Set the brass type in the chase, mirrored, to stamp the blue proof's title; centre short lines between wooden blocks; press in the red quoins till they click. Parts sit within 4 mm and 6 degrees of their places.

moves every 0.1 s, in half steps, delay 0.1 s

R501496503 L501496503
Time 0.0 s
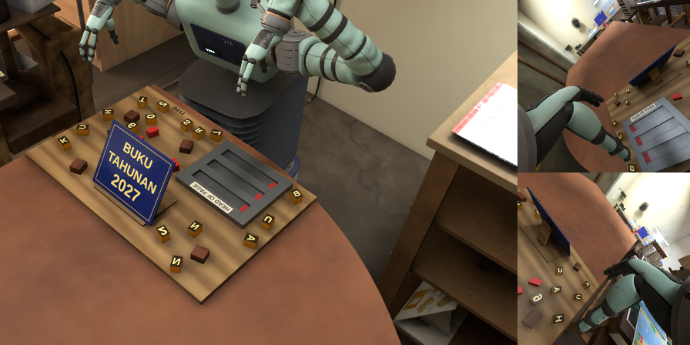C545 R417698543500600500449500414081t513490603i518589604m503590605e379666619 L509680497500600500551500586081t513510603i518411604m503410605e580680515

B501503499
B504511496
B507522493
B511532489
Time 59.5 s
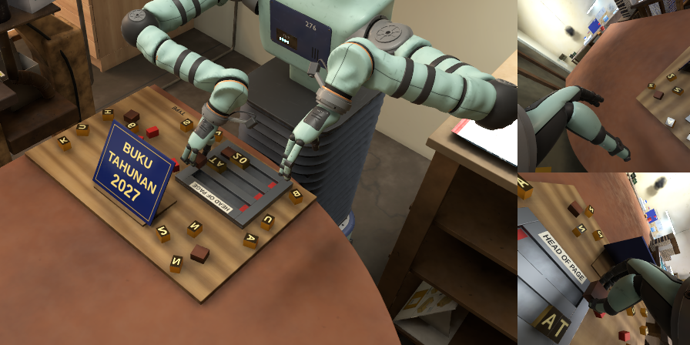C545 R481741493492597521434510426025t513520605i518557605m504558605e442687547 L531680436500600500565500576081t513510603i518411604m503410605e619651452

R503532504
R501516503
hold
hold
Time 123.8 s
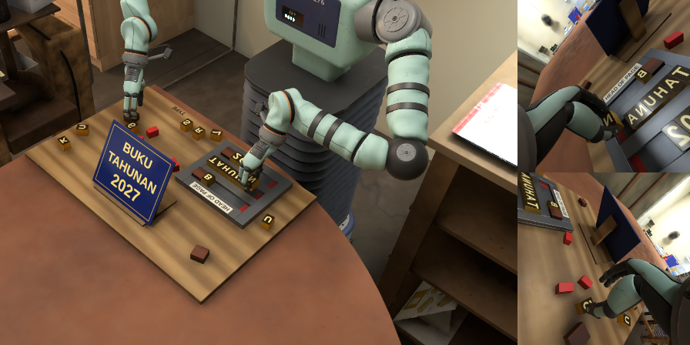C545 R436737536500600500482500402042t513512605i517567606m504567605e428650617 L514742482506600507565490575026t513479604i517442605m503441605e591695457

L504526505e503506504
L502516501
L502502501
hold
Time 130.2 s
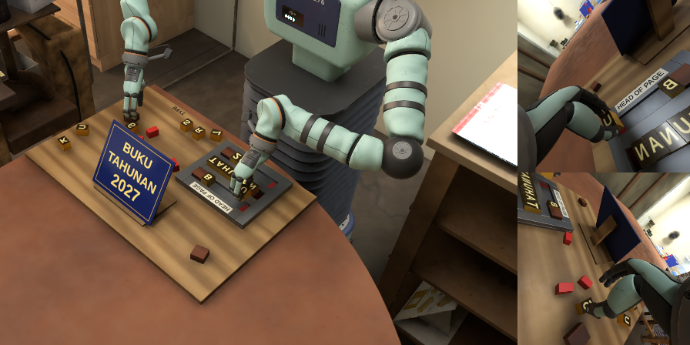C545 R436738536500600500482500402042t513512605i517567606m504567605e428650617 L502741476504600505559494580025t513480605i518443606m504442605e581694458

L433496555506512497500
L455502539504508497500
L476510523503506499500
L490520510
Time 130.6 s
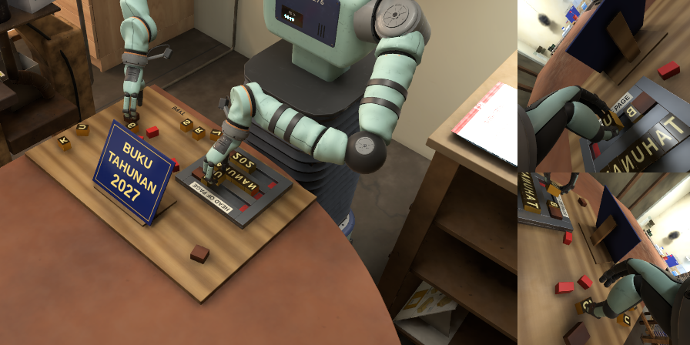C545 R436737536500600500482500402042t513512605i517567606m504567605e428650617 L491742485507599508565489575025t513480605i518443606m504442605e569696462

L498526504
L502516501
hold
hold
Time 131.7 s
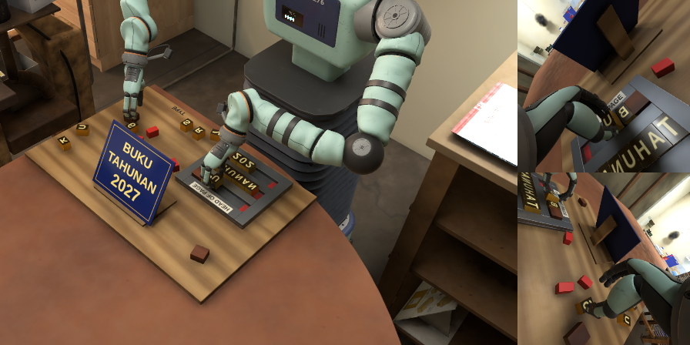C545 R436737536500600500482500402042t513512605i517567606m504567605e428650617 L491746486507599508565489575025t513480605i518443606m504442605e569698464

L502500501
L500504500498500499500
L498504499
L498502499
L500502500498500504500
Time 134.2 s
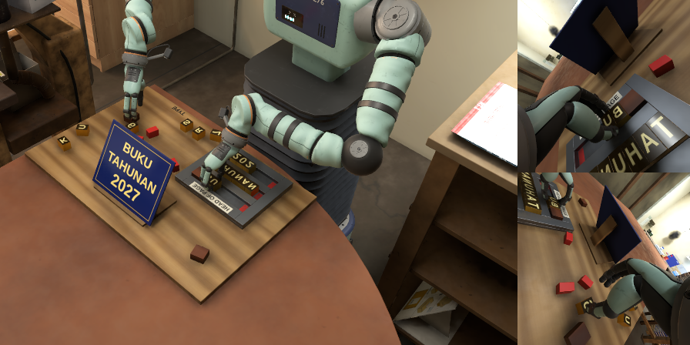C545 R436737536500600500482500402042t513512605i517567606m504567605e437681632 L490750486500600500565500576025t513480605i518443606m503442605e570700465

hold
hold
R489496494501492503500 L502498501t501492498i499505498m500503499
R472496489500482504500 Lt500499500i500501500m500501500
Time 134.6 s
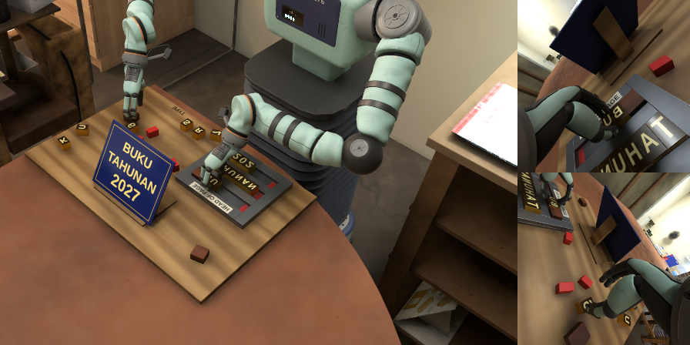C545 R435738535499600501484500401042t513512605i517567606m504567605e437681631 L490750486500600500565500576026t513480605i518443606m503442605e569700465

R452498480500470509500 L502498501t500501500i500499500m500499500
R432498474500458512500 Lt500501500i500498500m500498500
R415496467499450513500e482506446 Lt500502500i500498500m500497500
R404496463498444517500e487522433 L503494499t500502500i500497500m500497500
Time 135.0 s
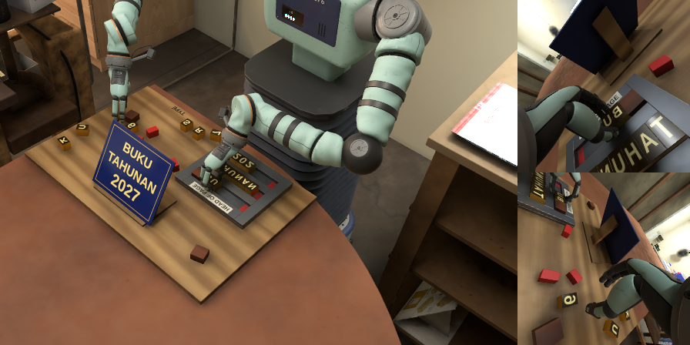C545 R422738531493600500509500400042t513512605i517567606m504567605e433680623 L490750486500600500565500576029t513482605i518441606m503441605e569700465

R402498462495440518500e490530419 L503490499t500507500i500492500m500493500
R406506464493440517500 L503484499t500506500
R417526468492448514500 L504476500t500504500i500495500
R432540474493458512500 L504466500
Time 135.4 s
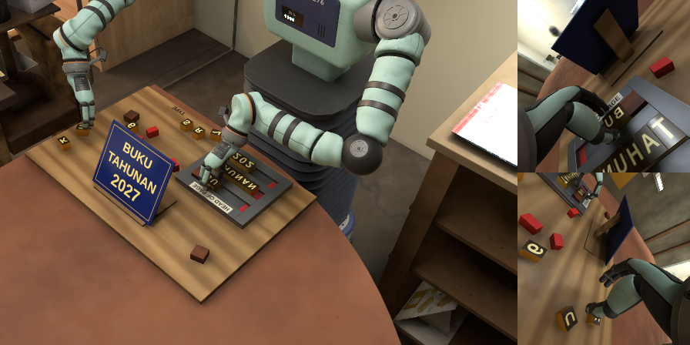C545 R400740522485598490551499414042t513512605i517567606m504567605e432687603 L490748486500600500565500576041t513488605i518434606m503434606e570700465

R454542484497470510500 L516452493
R474534490498482508500 L528446481500502500500
R490516497500492504500 L550462468500506500500e548470467
L568482455500508500500e573466463
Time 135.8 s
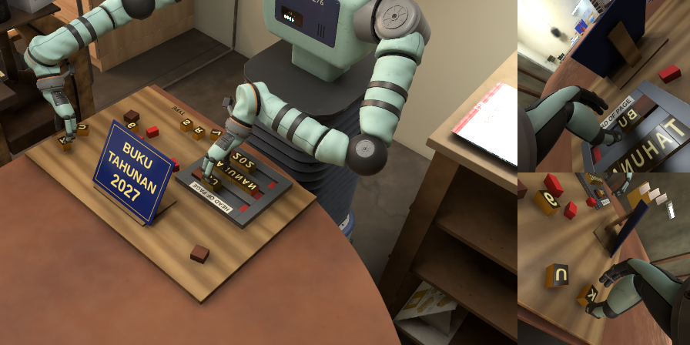C545 R391749518483597483567499426042t513512605i517567606m504567605e434688587 L494738483500600500566500575043t513488605i518433606m503433606e576695460

L581494444500508500500e594464465
R504498502501500503500 L589498437501508498500
L590498436501508498500
L590498436500510500500
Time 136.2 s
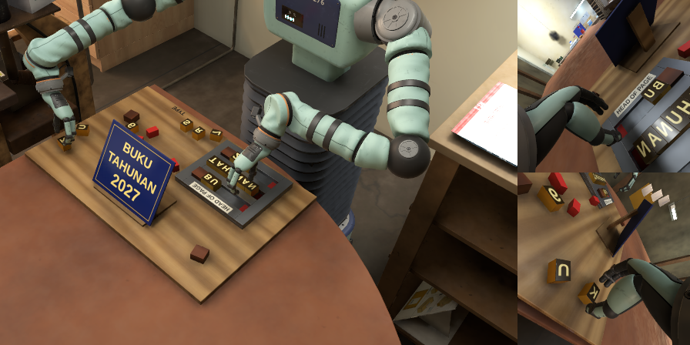C545 R391749518482597483568500426042t513512605i517567606m504567605e434688587 L515737469500600500572500570043t513488605i518433606m503433606e599686454

L592498437500510500500
L592498437500510500500
L592498437500508500500e591420513
L592498437501508498500
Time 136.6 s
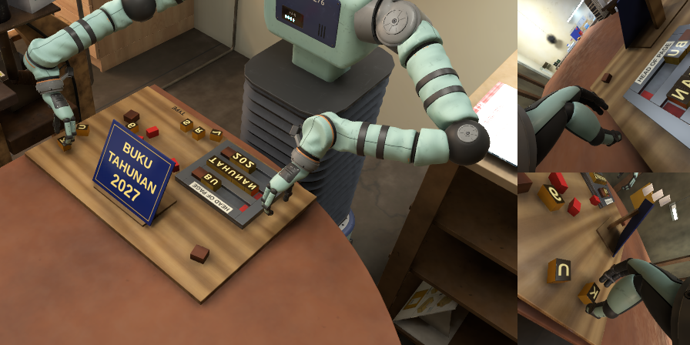C545 R391749518482597484567500426042t513512605i517567606m504567605e434688587 L532738456500600500576501565043t513488605i518433606m503433606e623671455

L590496436501510498500
L588496436500510500500
L577498447500508500500
L564498458500506500500
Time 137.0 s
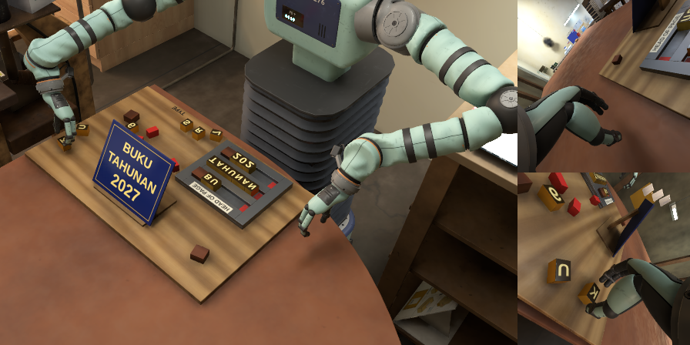C545 R391749518482597484567500426042t513512605i517567606m504567605e434688587 L552737442500600500581500559043t513488605i518433606m503433606e636655461

L544496470
L528498481500502500500
L513498493
hold
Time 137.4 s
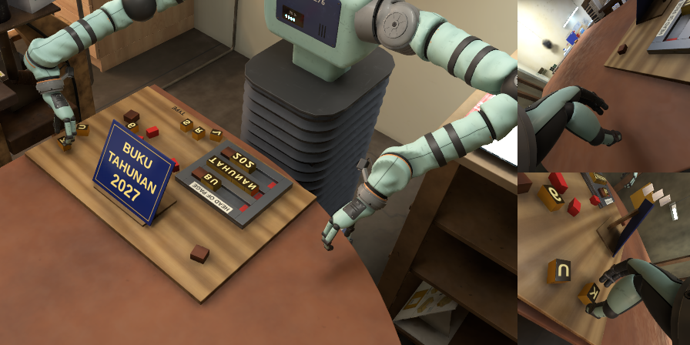C545 R391749518482597484567500426042t513512605i517567606m504567605e434688587 L561737436500600500583500556043t513488605i518433606m503433606e638650463

hold
L501498503
hold
R501496503
R500496504
hold
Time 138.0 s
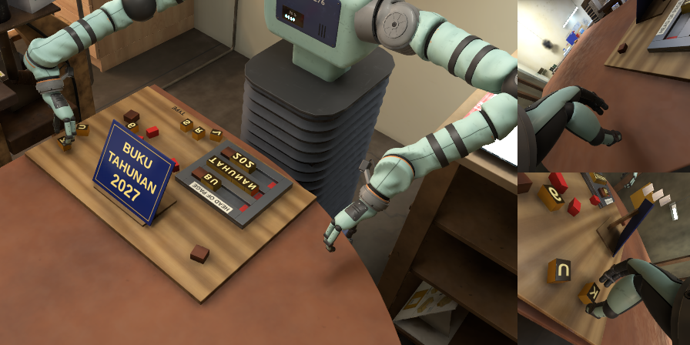C545 R391749518482597484567500426042t513512605i517567606m504567605e434688587 L561738436500600500583500557043t513488605i518433606m503433606e638650463

hold
hold
R504512500t500506500i500495500m500495500
R507526499501500498500
R507518499t500506500i500495500m500495500
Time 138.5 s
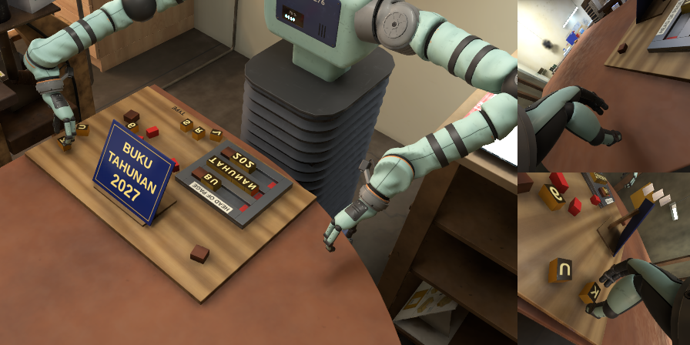C545 R391751518482597484567500426038t513514605i517565606m504565605e435689585 L561738436500600500582500557043t513488605i518433606m503433606e638650463

Rt499505500i500494500m500495500
Rt499504500i500494500m500495500
R501496503t500504500i500494500m500495500
Rt500499500i500499500m500497500
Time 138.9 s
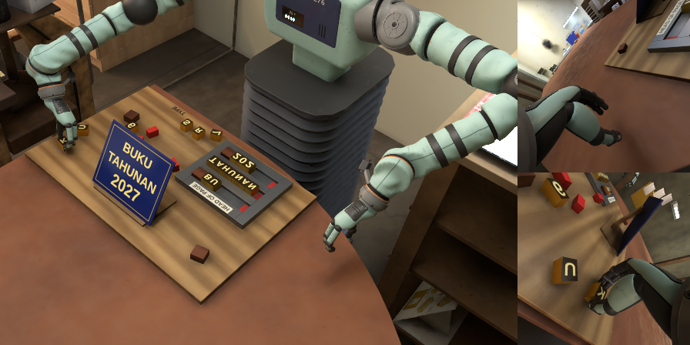C545 R391753518482597484567500426028t513519605i517559606m504559605e435690584 L561738436500600500583500557043t513488605i518433606m503433606e638650463

Rt501505499i500496499m500499499
Rt501511497i500493498m500498499
R502490501t501516496i500491497m500497498
R504470502
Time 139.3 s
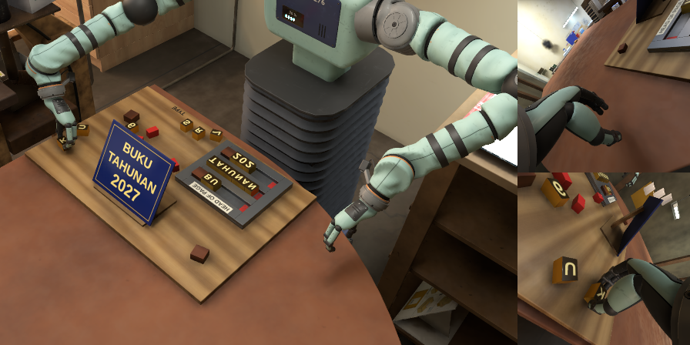C545 R391753518482597484567500426026t513519604i518558605m504559605e435689584 L561738436500600500583500557043t513488605i518433606m503433606e638650463

R504448505i500490498m500495499
R516442509
R532450513
R556470519498502499500
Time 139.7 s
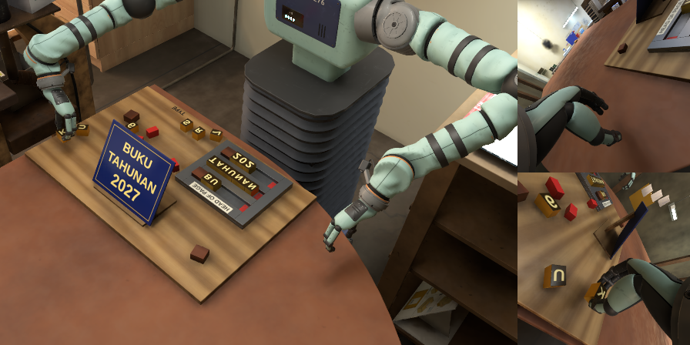C545 R393743519482597484567501426025t513520604i518557606m504558605e433687595 L561738436500600500583500557043t513488605i518433606m503433606e638650463

R578488520500506500500e501502581
R595496506502518501500
R607498488500528500500
R614498471500536500500
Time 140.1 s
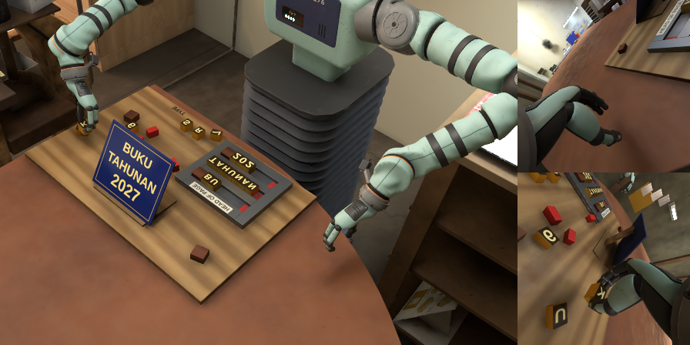C545 R411741521479597487559502420025t513520604i518557606m504558605e433687611 L561737436500600500583500557043t513488605i518433606m503433606e638650463

R613498461503542499500
R609498455503544499500e509526475
R607496451503546499500e518548455
R606496449501550498500e528558436
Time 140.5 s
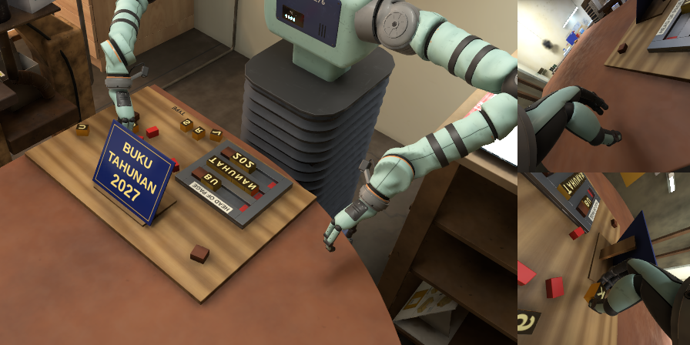C545 R436741512476597497531505405025t513520604i518557606m504558605e435693606 L561738436500600500583500557043t513488605i518433606m503433606e638651463

R602494447500550500500e537562420
R601494449502550501500e549562406
R601496449503550499500
R601496446503552499500
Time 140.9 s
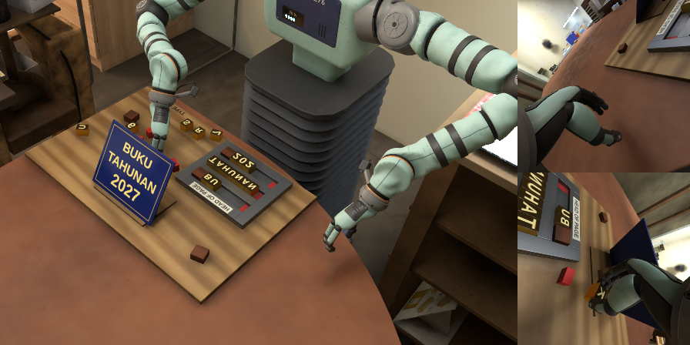C545 R458741501476597507494506400025t513520604i518557606m504558606e446706587 L561738436500600500582500557043t513488605i518433606m503433606e638650463

R601498449504552497500
R601496449504550497500
R599496449503548499500
R586498456503542499500
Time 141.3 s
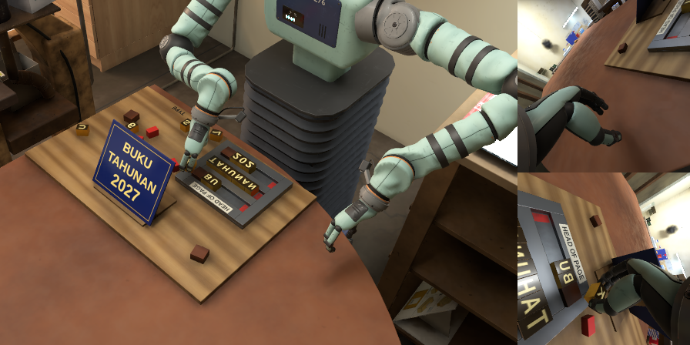C545 R481740489482597518456509410025t513520604i518557606m504558606e470715564 L561738435500600500582500557043t513488605i518433606m503433606e638650463

R569500465503536499500
R548506479501524498500e551490457
R529516489500514500500e511482472
R512524495500508500500e488482484
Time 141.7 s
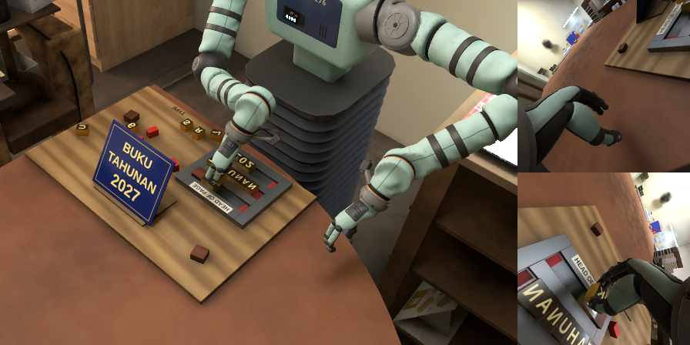C545 R496743481488596524436510424025t513520604i518557606m504558606e483714555 L561738435500600500582500557043t513488605i518433606m503433606e638651463

R502524501e478484490
R498516504e481490497
L501496503
R501496503
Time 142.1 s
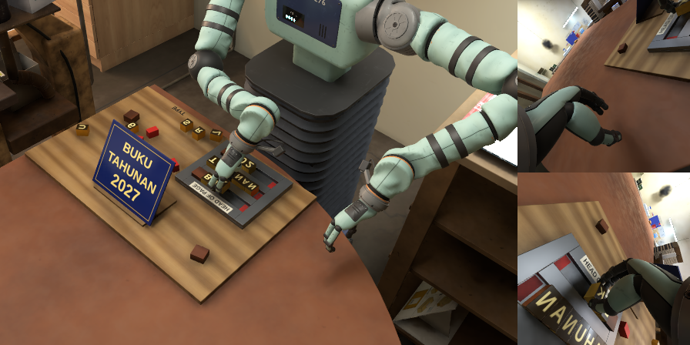C545 R496747481488596524435511425025t513520604i518557606m504558606e480712554 L561738435500600500583500557043t513488605i518433606m503433606e638650463

hold
hold
R498500504497502501500
R496504503496504500500t502514497i499490497m500495498
R496504503
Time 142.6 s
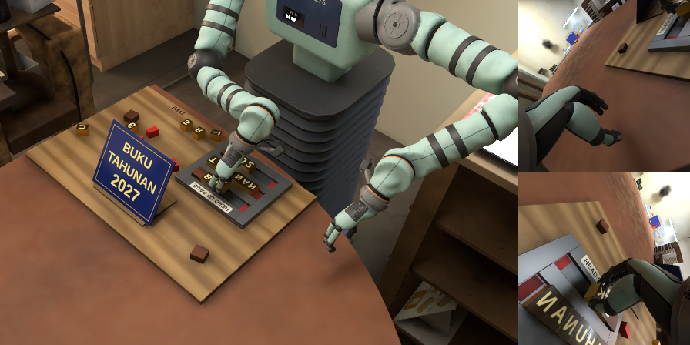C545 R496748481489597522434509426025t513520604i518557606m504558605e480712554 L561738435500600500582500557043t513488605i518433606m503433606e638650463

R496502503497500501500
R498502504493500505500
R501504507491500509500
R502506508491500509500
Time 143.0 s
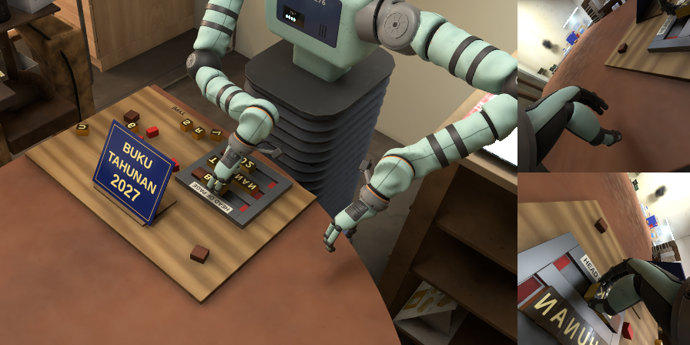C545 R495749481486597519433505425025t513520605i518557606m504558605e479713556 L561738435500600500583500557043t513488605i518433606m503433606e638650463

R501504507492500507500
R501500507495500504500
R500498504
hold
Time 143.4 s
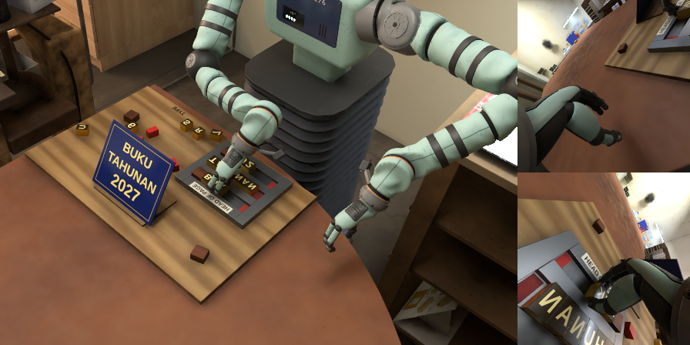C545 R495750482482597514434498425025t513520605i518558606m504558605e478714557 L561738435500600500583500557043t513488605i518433606m503433606e638650463

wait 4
R498496504
hold
hold
R499498502t501512497i499491498m500496499
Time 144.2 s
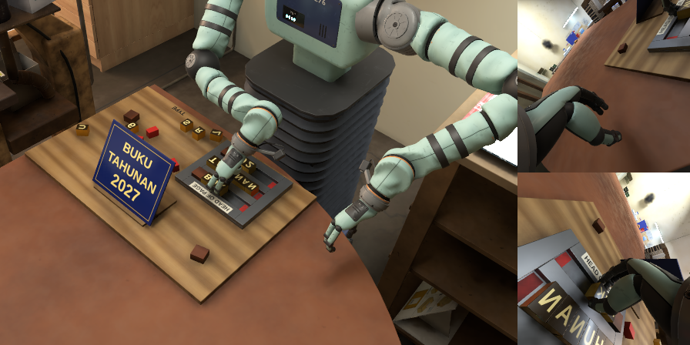C545 R495750482482597514434499425025t514520605i518557606m504558605e478714557 L561738435500600500582500557043t513488605i518433606m503433606e638650463

Rt500506499i500496499m500498499
Rt500499500i500501500m500501500
hold
Rt500499500i500502500m500502500
R501494503t500498500i500503500m500503500
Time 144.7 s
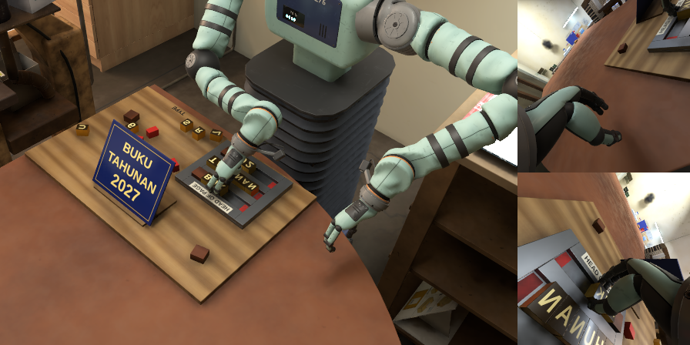C545 R495750482482597514433499425029t513518605i518559606m504559605e478714557 L561738435500600500583500557043t513488605i518433606m503433606e638650463

R501490503t500496500i500505500m500504500
R501484503t500493500i500508500m500507500
R500476504t500495500i500506500
R497470505
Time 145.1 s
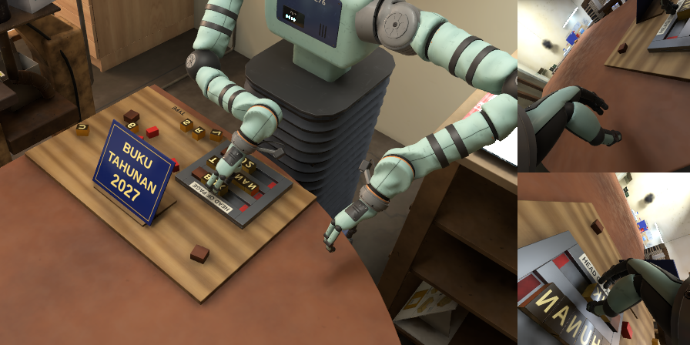C545 R495747482482597515433499425041t513513605i518566606m504566605e479714557 L561738435500600500583500557043t513488605i518433606m503433606e638650463

R485476510498504499500
R469484519498508499500e482504513
R444490531496514498500e469506527
R423494540496520495500e465512542
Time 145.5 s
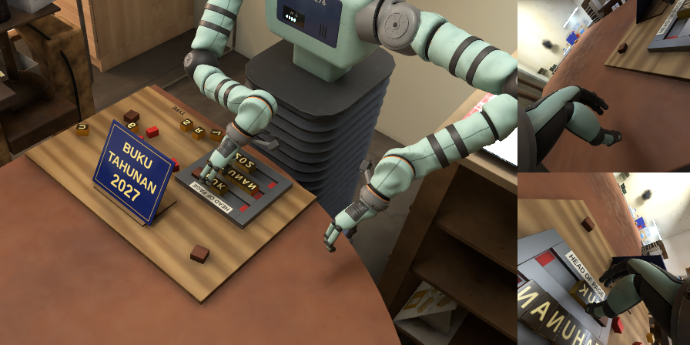C545 R488744486484598514429498430043t513512605i518567606m504567605e475715561 L561738435500600500583500556043t513488605i518433606m503433606e638650463

R406496551496524495500t499500500e459512553
R396498557496526495500e454510559
R392498559496526495500e453504561
R395498558495526497500e456498560
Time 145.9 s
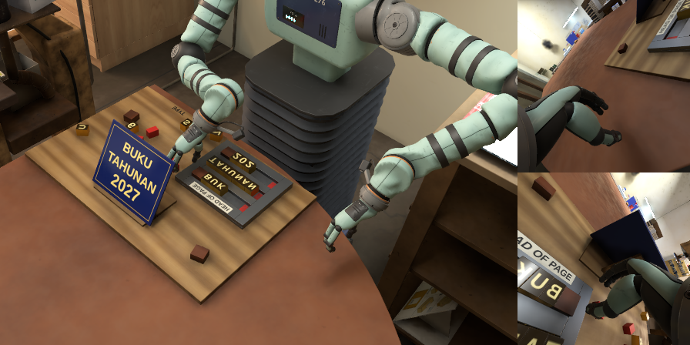C545 R465744497491599513417500444043t512512605i518567606m504567605e465717574 L561738436500600500583500556043t513488605i518433606m503433606e638650463

R393496558495528497500e457492558
R392496559495528497500e459488557
R392498559494528499500e459486557
R392498559494528499500e461482554
